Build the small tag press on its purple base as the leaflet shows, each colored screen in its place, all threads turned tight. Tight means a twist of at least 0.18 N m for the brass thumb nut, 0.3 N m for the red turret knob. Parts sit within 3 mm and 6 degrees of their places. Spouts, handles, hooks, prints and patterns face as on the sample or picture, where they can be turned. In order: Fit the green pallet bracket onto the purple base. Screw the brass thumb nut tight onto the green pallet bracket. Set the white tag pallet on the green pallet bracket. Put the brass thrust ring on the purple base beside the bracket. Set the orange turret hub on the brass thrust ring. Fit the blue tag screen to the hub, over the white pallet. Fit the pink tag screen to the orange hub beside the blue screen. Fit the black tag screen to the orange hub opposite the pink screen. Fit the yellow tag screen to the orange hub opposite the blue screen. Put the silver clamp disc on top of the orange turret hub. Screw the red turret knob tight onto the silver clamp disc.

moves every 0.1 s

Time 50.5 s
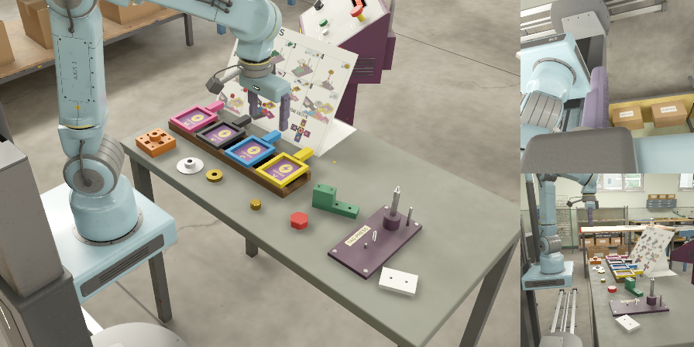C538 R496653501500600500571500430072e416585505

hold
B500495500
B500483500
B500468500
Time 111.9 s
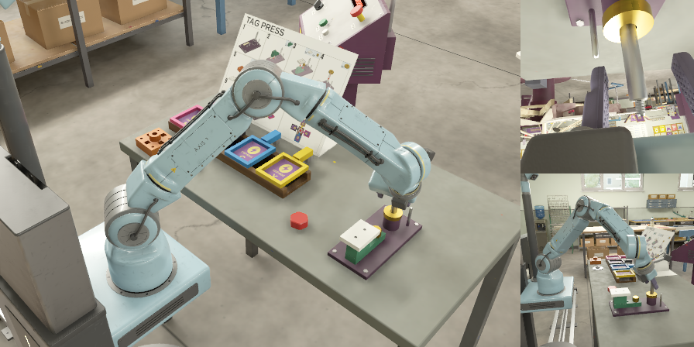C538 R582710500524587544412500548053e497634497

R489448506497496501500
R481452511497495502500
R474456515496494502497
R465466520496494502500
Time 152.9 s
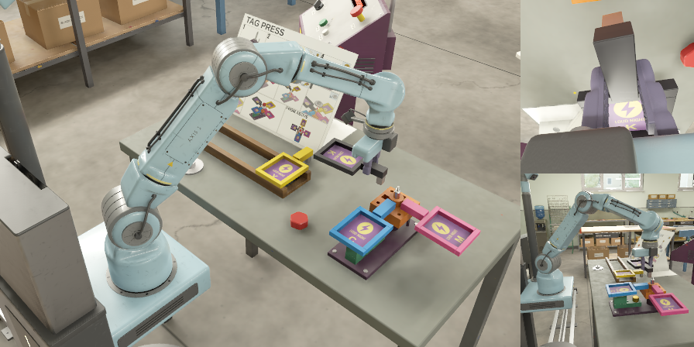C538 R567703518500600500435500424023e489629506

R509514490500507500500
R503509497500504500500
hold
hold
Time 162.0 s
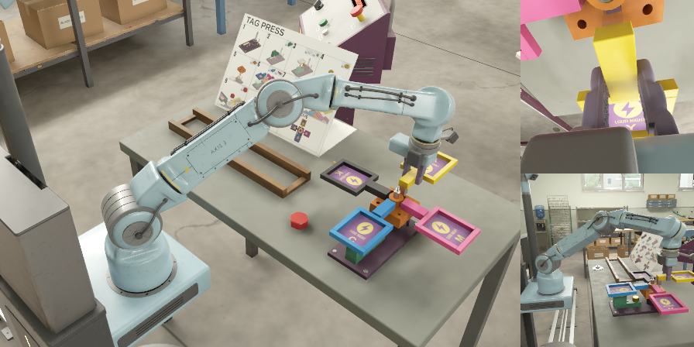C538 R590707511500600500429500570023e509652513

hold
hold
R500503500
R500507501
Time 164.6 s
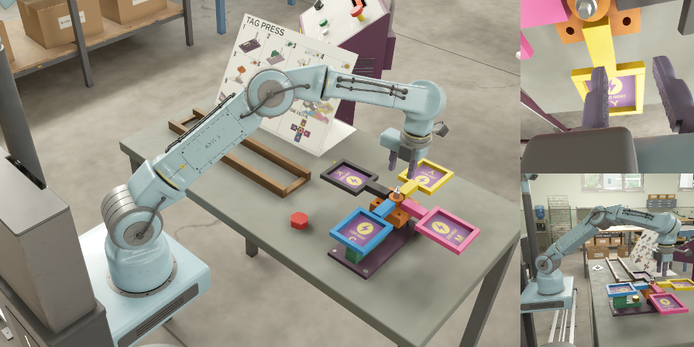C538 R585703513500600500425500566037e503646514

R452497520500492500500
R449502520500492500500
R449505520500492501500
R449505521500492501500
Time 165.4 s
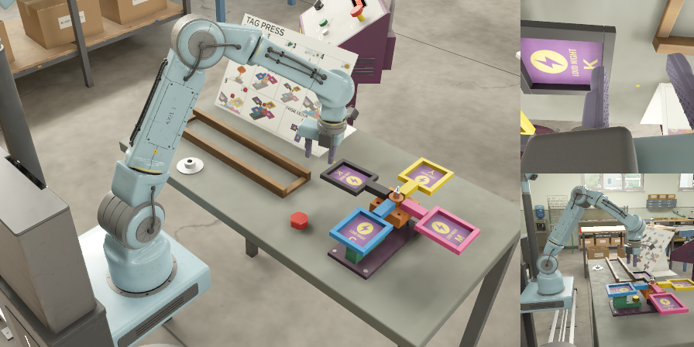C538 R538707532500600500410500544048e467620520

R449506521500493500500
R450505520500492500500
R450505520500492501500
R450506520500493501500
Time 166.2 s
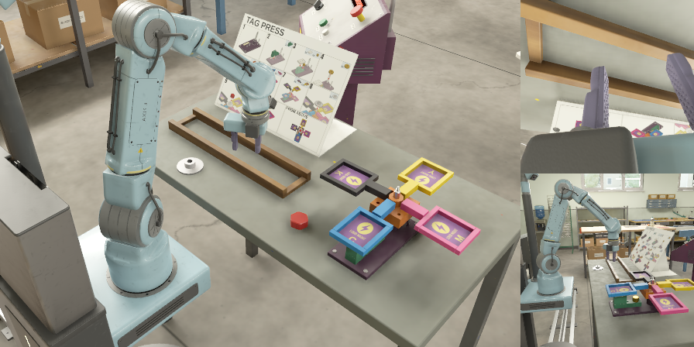C538 R496711550500600500403500523048e443610513

R449506520500492500500
R449506520500492500500
R450508520500493500500
R452511520500492500500
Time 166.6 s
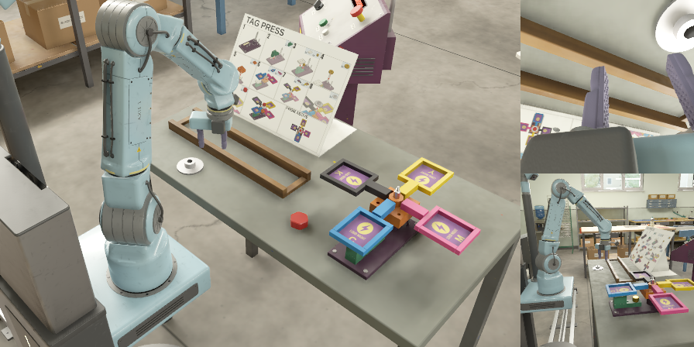C538 R471715560501600500401501510048e435609511

R456517518500492501500
R461523516500492501500
R473525511500494500500
R487522505501496500500
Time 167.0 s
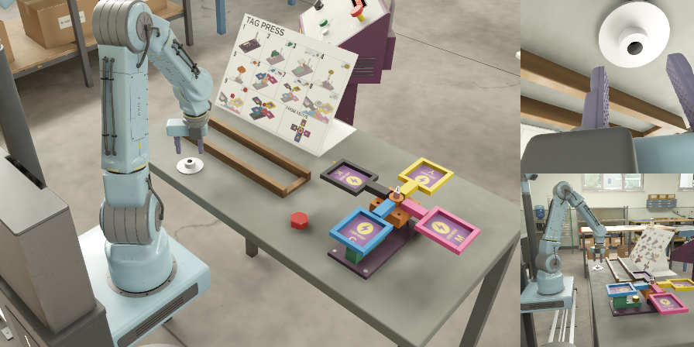C538 R457725566501600499400501500048e432611518

R496514501
hold
R500500500
hold
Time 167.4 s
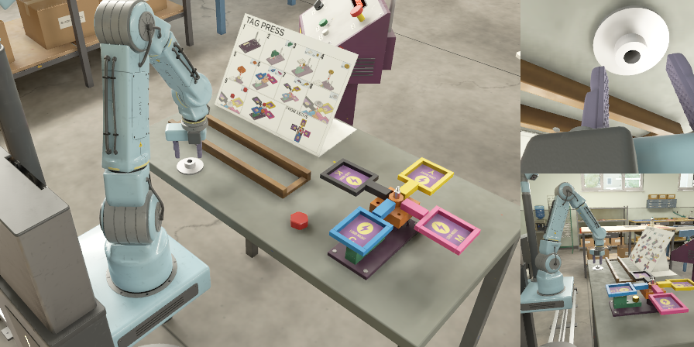C538 R456727566500600500400500499048e432612521

R500501500
R499506500
R498513500499500500490
R497516501
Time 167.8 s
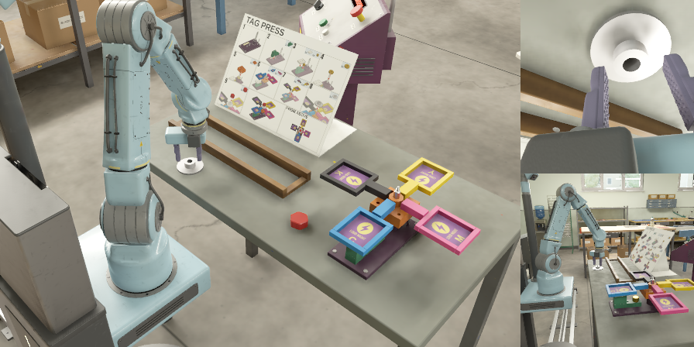C538 R456730566500600500400500499046e432613523

R496516500
R497510500
hold
R500500500
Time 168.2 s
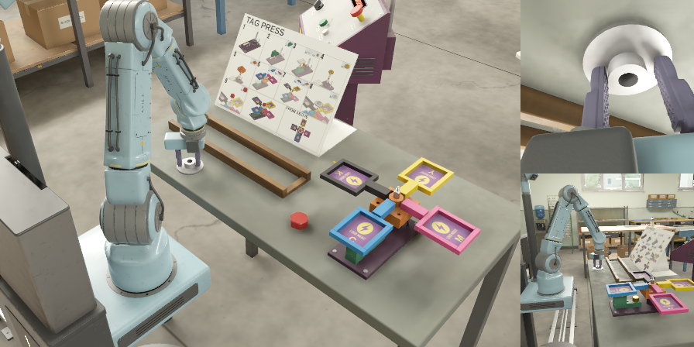C538 R455734566500600499400500499038e432615527

R500500500500500500483
hold
hold
hold
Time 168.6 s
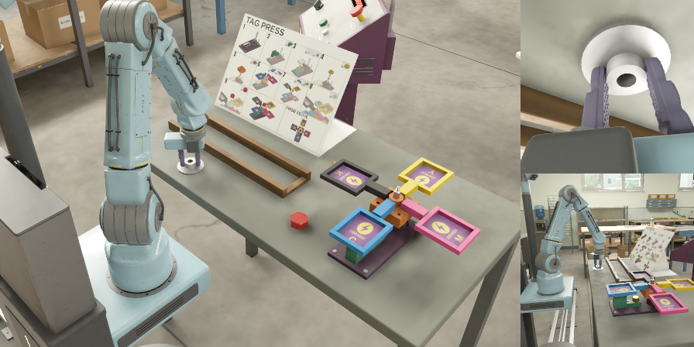C538 R455734566500600499400500499031e432615527

hold
hold
R500491500500499500500
R504482498500496500500
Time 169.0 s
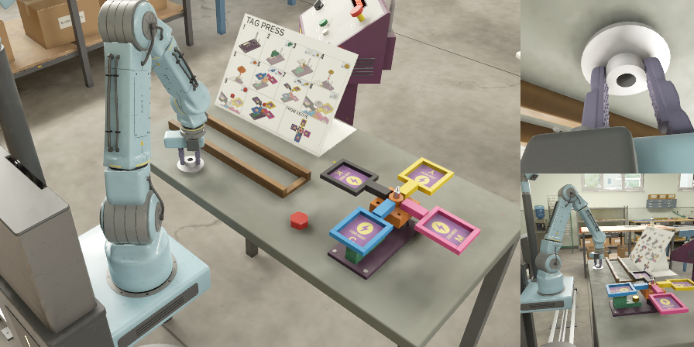C538 R455732566500600499400500497030e432614526

R517475491500487500500
R532474485500479500500
R541477480500475500500
R544481478500475500500
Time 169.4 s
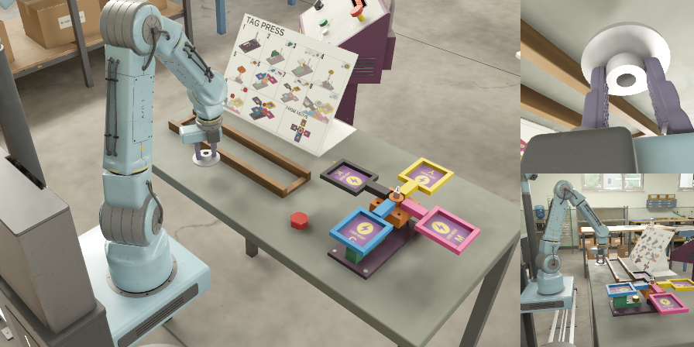C538 R466722560500600500404500471030e436610515

R546485478500475500500
R546487478500476500500
R546487478500476500500
R547487477500475499500
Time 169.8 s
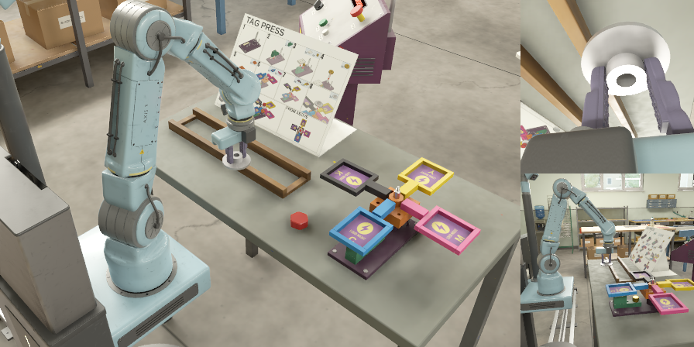C538 R489715549500600501425500434030e443609509

R546488477500475499500
R546488477499476500500
R546487478499476500500
R547487478500475500500
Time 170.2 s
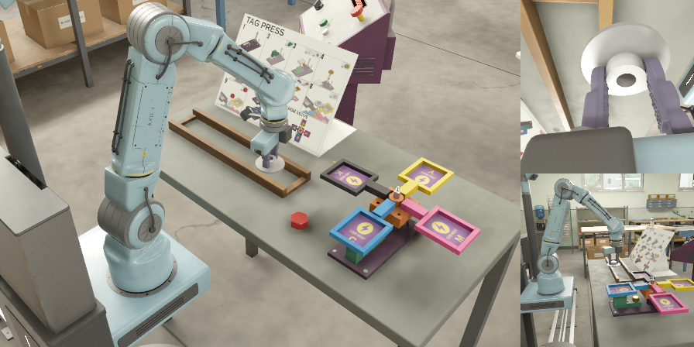C538 R509710539500600500454500411030e450610507

R546487478500475499500
R546487478500476499500
R545487478500476500500
R545488478500476500500
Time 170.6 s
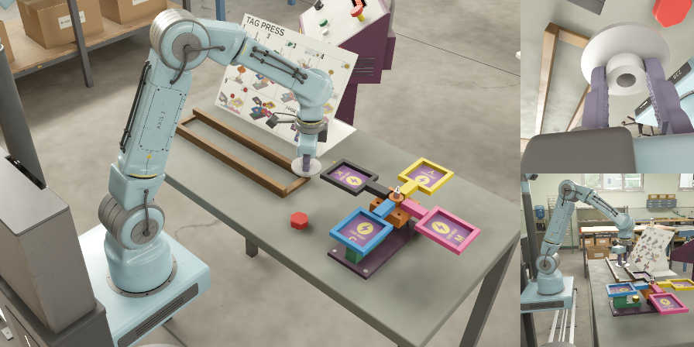C538 R530704528499600500489500401030e460613506

R546488478500476500500
R547487477500475499500
R546487478500475499500
R544487478500476500500
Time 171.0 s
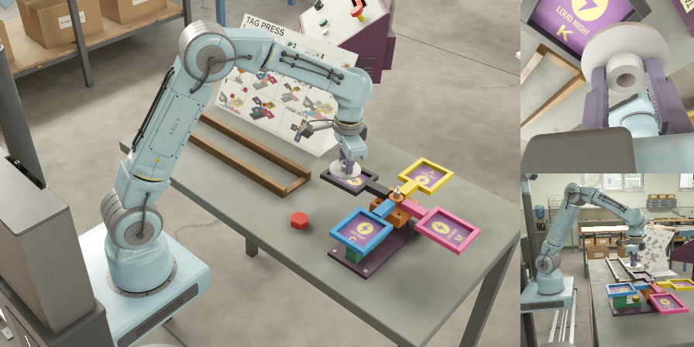C538 R550698518500600500527500404030e473618504

R545489478500476500500
R544491478500475499500
R544495478500474499500
R540501481500476500500
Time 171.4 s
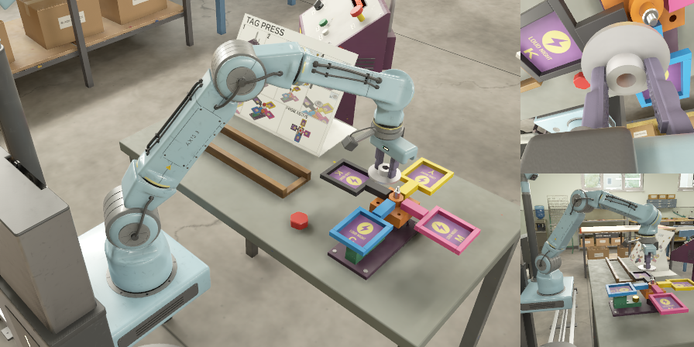C538 R570695508500600500561500421030e488626500

R528508487500482500500
R512513494500489499500
R503509499500495499500
hold
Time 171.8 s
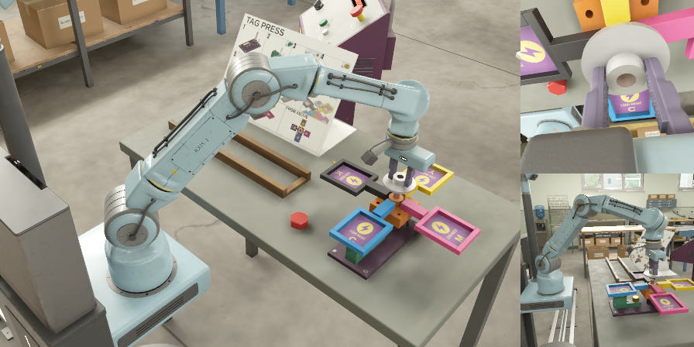C538 R575699506500600500572500430030e495632498

R500500500500500500500
hold
R500500500
R499504500
R499508499
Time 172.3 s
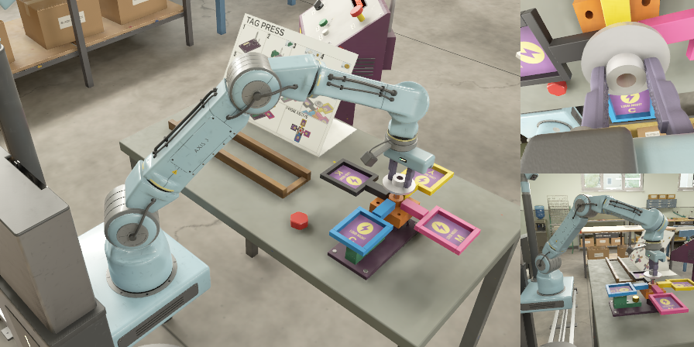C538 R575701506500600500572500430030e495632497

R500510500
R500510500
R500512500
R500513500
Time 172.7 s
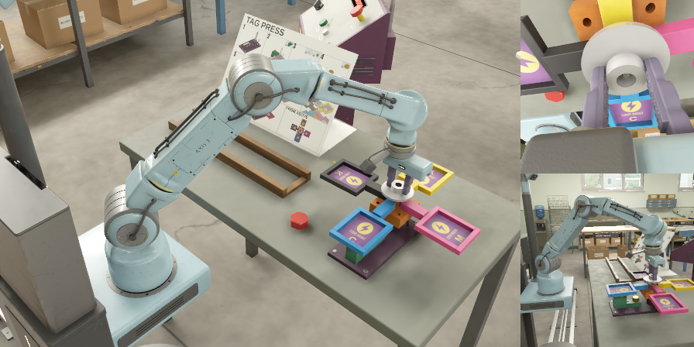C538 R575706506500600500572500430030e496633498

R500511500
R499508500
R500504500
hold
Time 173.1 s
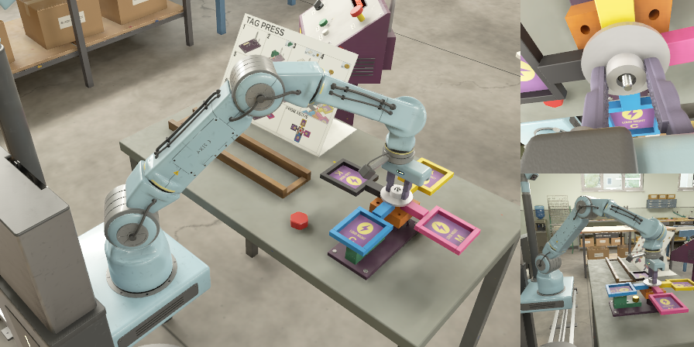C538 R575709506500600500572500430030e497633498

hold
R500501500500500500514
hold
hold
hold
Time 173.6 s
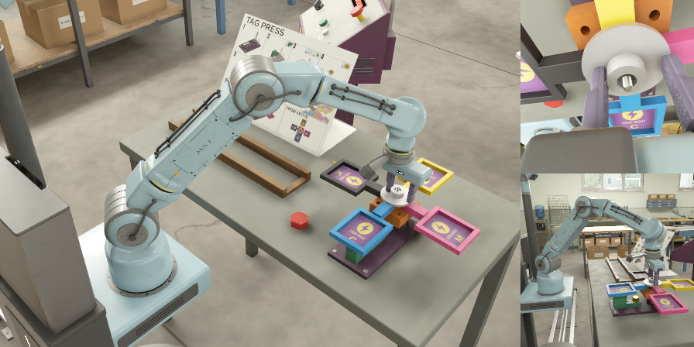C538 R575709506500600500572500430044e497634498

hold
hold
R498493502
R495486504500499500500
R491478503500497500500
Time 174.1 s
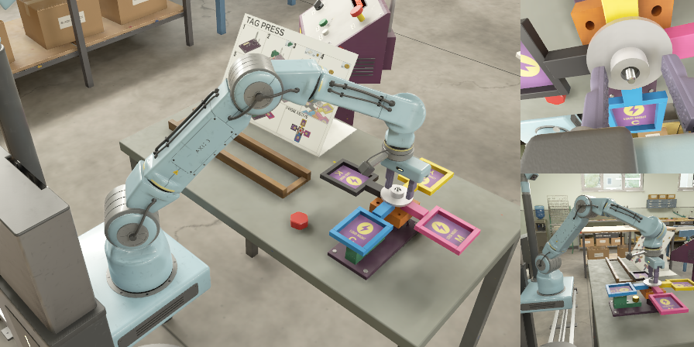C538 R574706507500600500572500430044e495632498

R487475501500494500500
R473483500500489500500
R459496500500484500517
R452505501500483500500
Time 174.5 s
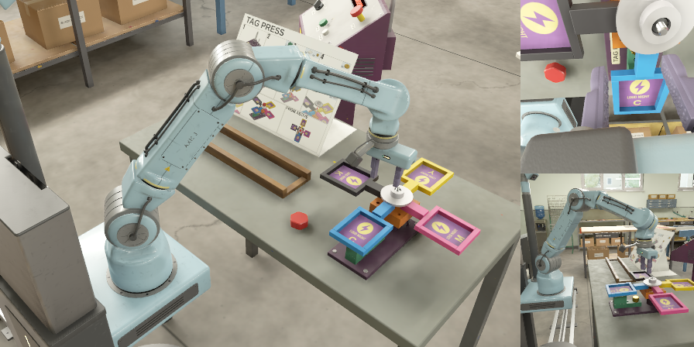C538 R562699507500600500582500443045e485623496

R451510501500484500500
R450512501500484501500
R451513500500484501500
R453515500500484500500
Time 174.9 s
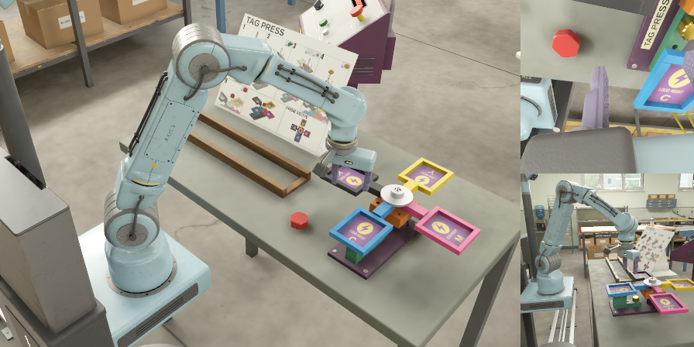C538 R540704508500600500594500465061e470615493

R455518500500484500500
R458521501500485500500
R463526501500485500500
R469532500500485501500
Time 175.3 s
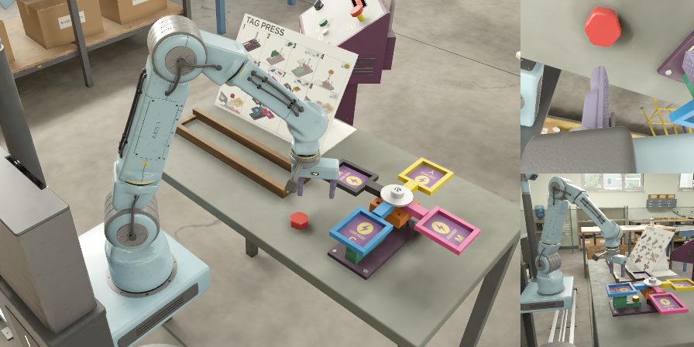C538 R521714508500600500599500489061e460611492

R478534500500488501500
R487530500500491500500
R494520501500494500500
R499510500
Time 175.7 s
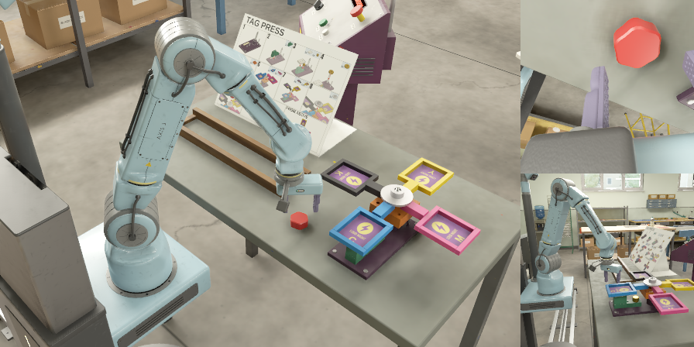C538 R515726508500600500600500504061e465612493

R500503500
hold
hold
R502509500
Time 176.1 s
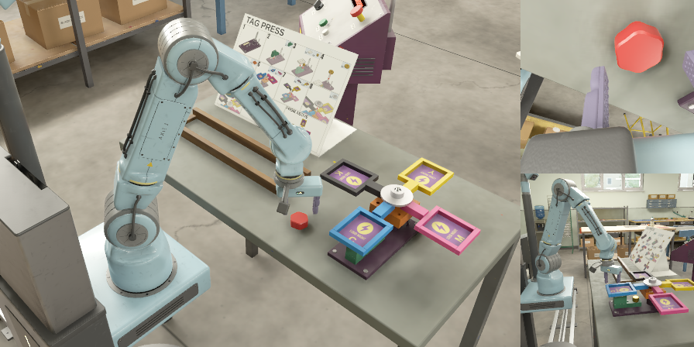C538 R515727508499600500600501504061e465613493

R503517500500501499490
R504519501
R504515501
R503509500
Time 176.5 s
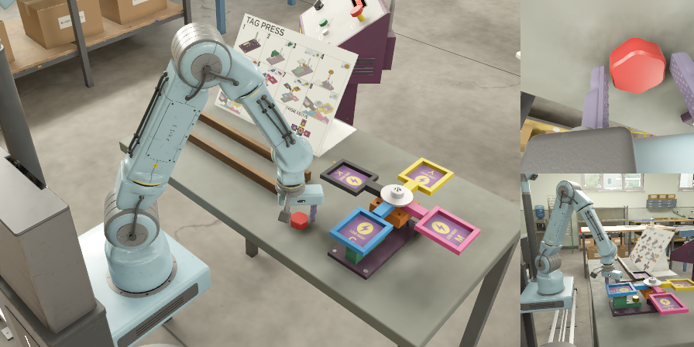C538 R516734508500600500600500503051e472616494

hold
hold
R500500500500500500483
hold
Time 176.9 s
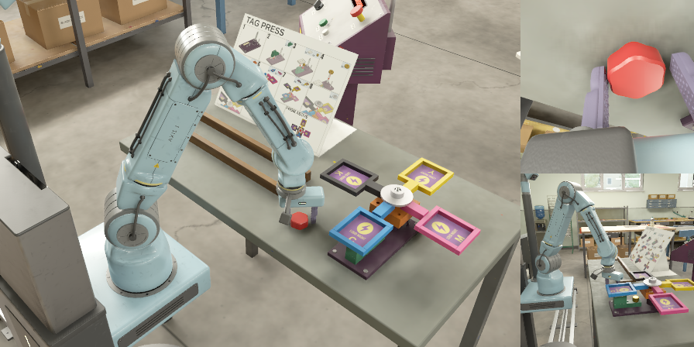C538 R517735508500600500600500503051e473616494

hold
hold
hold
hold
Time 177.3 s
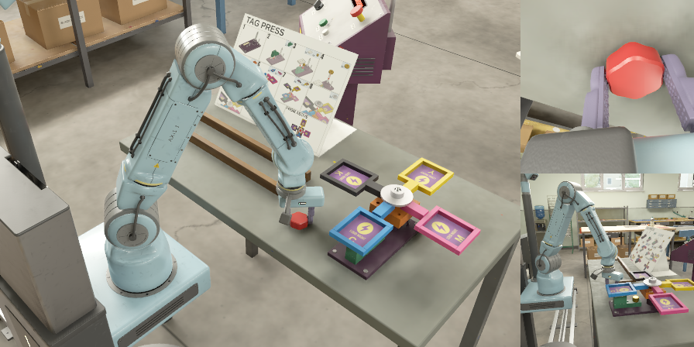C538 R517735508500600500600500503044e473616494

hold
hold
R501491500
R502481500500498500500
R507469499500492500500
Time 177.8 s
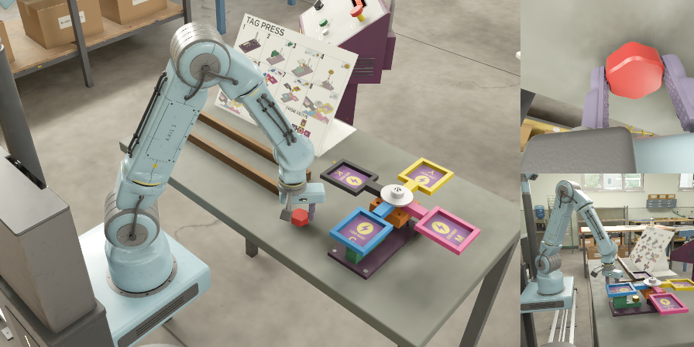C538 R517731508500600500600500504044e470615494

R514461498500486500500
R522460496500484500500
R530465495500482500500
R536472494500482501500
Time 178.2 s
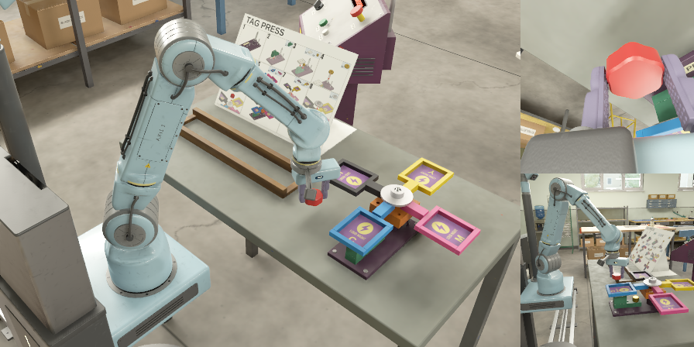C538 R526714507501600500596499528044e465612490

R539476494500483501500
R541479493500483500500
R542481493500482499500
R544482493500482500500
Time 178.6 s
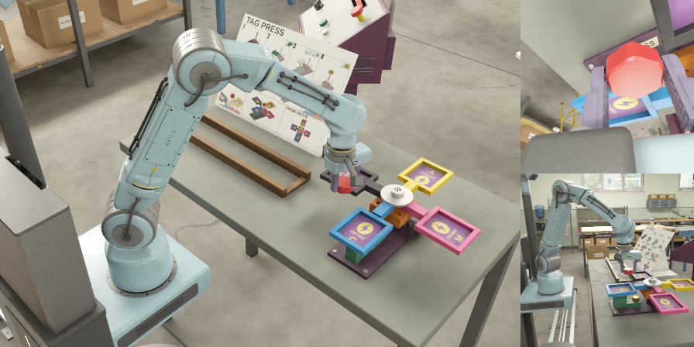C538 R544704503500600500585500553044e473616487

R544483493500482500500
R544485492500482500500
R542487493500482500500
R540492494500482500500
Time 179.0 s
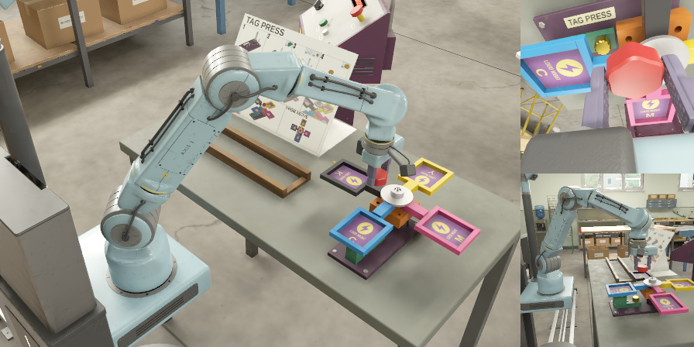C538 R564698500499600500567500574044e487624485

R536497494500483499500
R524505496500487499500
R512511499500492500500
R504509500
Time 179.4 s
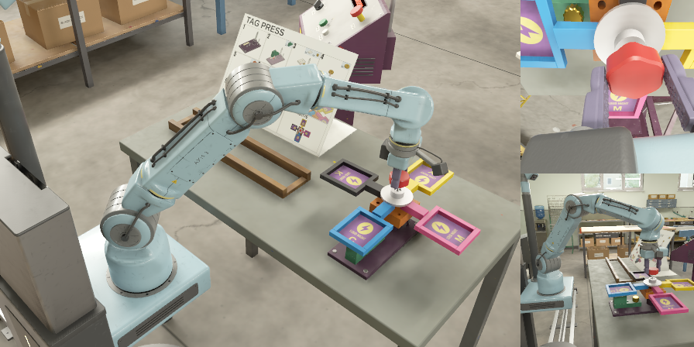C538 R575699498500600500551500586044e496631484

hold
hold
hold
R500503499500500499500
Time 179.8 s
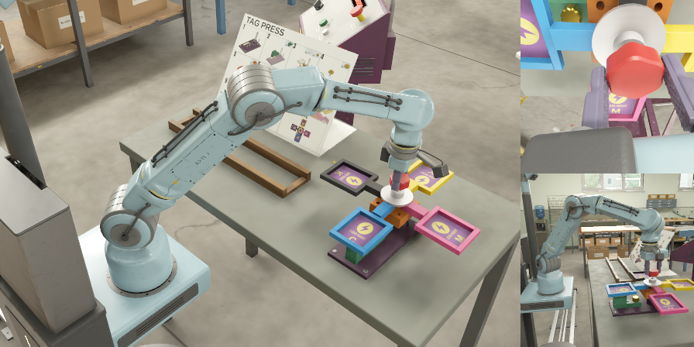C538 R575700498500600500551500586044e496632484

R500506499
R500506500
R501506500
R500505500
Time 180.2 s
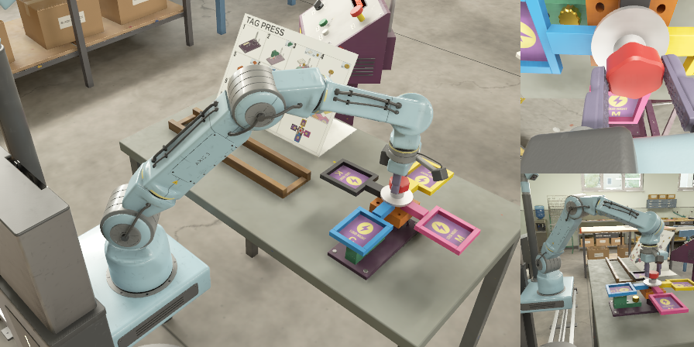C538 R575702498500600500551500586044e496632483

R499504500499503500500
R497502503499522500500
R495501505500541500500
R495501507500549500500
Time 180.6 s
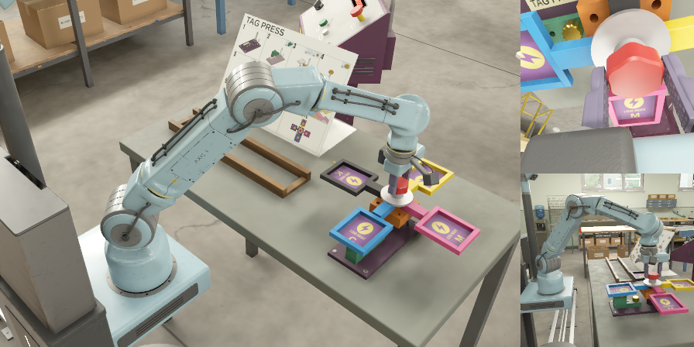C538 R573704499500600500575500566044e496631486

R496501508499551500500
R498501509500551500500
R500501510500552500500
R502501510500553500500
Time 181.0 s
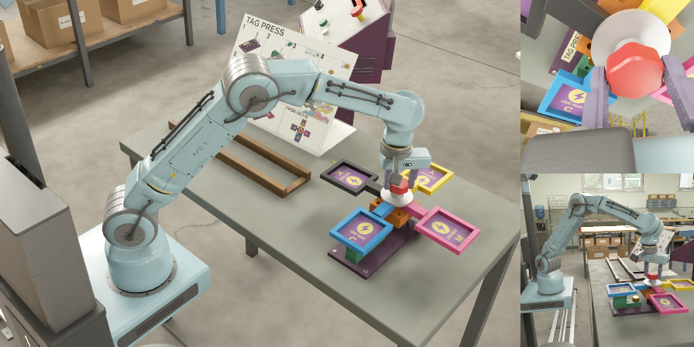C538 R572704503500600500600500493044e494630493

R504501509500554499500
R506501508500553499500
R507501507500555500500
R509501506500556500500
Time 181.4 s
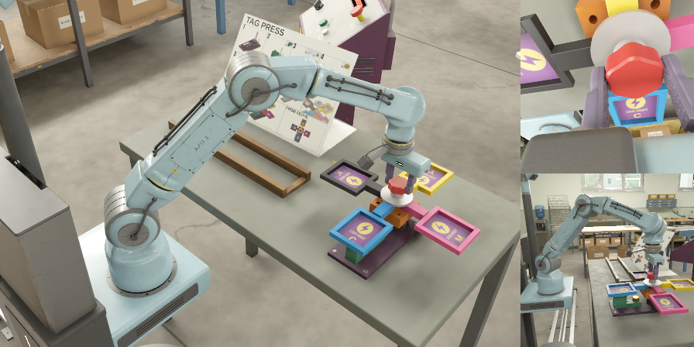C538 R574704507500600500562500422044e495633501

R510501504500556499500
R511501502500555499500
R511501499500557500500
R511501497500558499500
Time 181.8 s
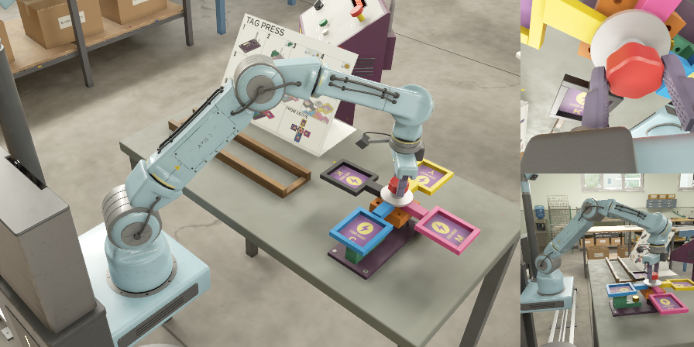C538 R579704508500600500481500402044e498637507

R510501495500558499500
R509501493500558500500
R507501491500559500500
R505501490500559499500
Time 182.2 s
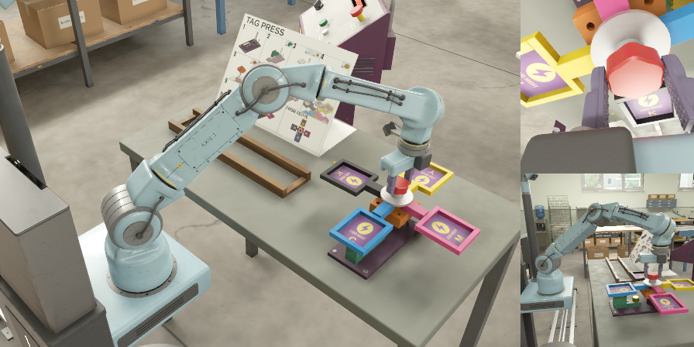C538 R583704505500600500412500453044e502643512

R502501489500558500500
R500501489500559500500
R497501490500558499500
R495501490500558500500
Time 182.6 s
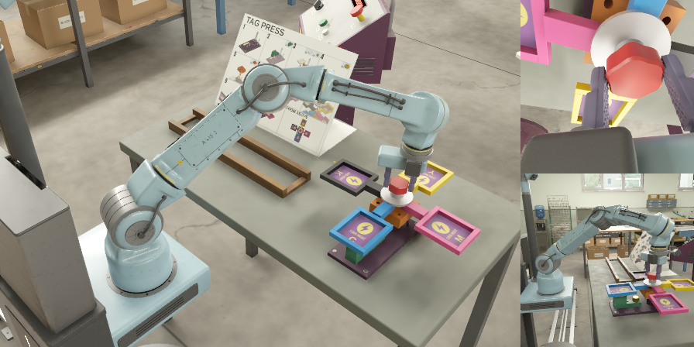C538 R583704500500600500408500540044e503646517

R493501492500559500500
R492501493500559500500
R490501496500558500500
R490501498500557500500
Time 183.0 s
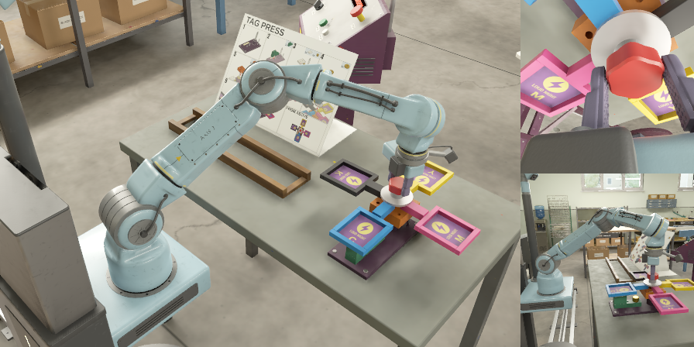C538 R579704497500600500473500596044e501649524

R493501500500539500500
hold
R500501500500502500500
hold
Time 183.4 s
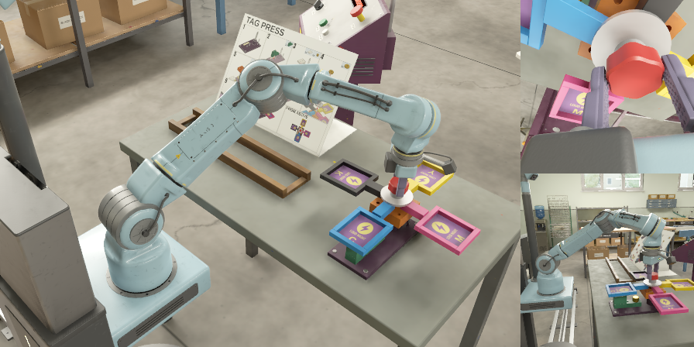C538 R577704497500600500508500600044e501651527

R500501500500500500510
R500501500500500500508
hold
hold
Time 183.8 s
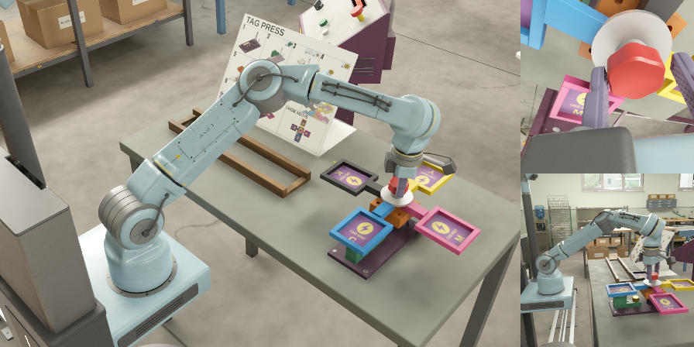C538 R577704497500600500508500600052e501651527

R501500500500499500500
R504500499500481500500
R509500498499459500500
R511499500499448500500
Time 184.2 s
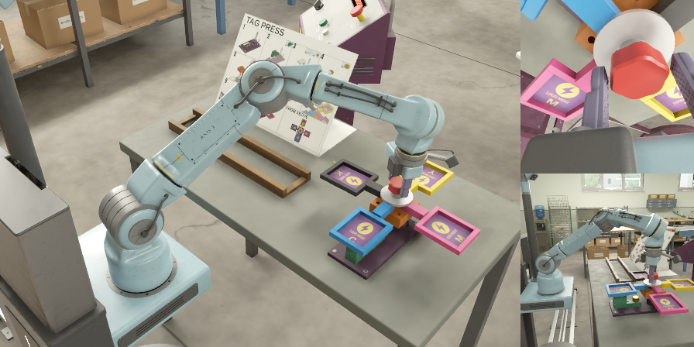C538 R580704497500600499468501595052e502649524

R511500504500446500500
R509499507500445500500
R508500509500445500500
R506499511500445500500
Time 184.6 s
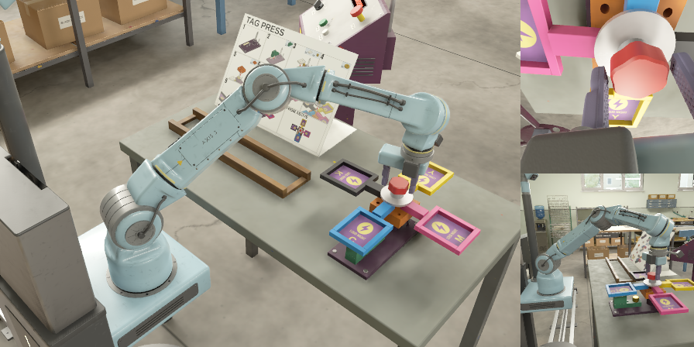C538 R584704500500600499408501539052e503646516

R503500511500446501500
R500500511500446501500
R499499512500445500500e497494495
R496499511500446500500
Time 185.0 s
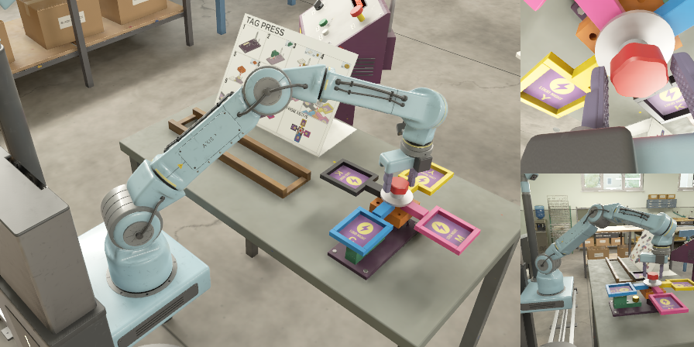C538 R584704505500600499409500457052e503644512

R493501511500446501500
R492500507500446500500
R490500506500446500500
R489499504499445500500
